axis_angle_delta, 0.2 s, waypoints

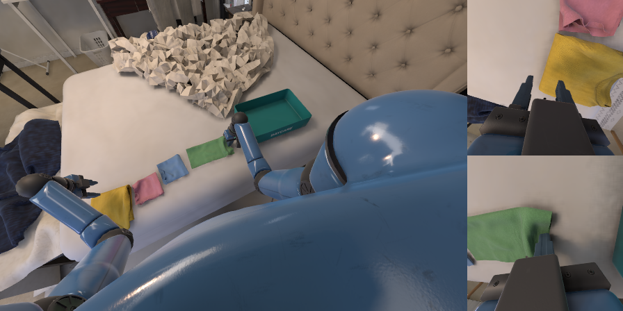R 550 -234 25, 14 21 -97, -5 -97 -22, 0. L 554 446 111, 21 -7 -97, -98 3 -22, 48. Base. Camera 87 -29 809, 42 -22 -88, -45 -89 0

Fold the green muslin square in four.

right position: 0.0 0.0 -0.2
left position: 0.0 0.0 0.0
base: 0.0 0.0 0.0
